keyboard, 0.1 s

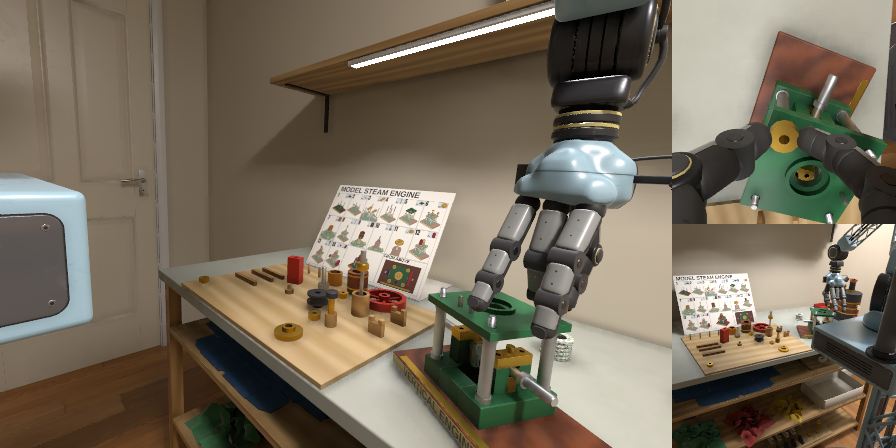R 266 126 369, -2 100 -1, -84 -2 -55, 19, tips 0 -22 175, 30 95 176, 0 20 177, -30 108 171. Camera 1096, 1 15 99, 100 -5 0

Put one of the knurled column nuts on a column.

> f2 x15
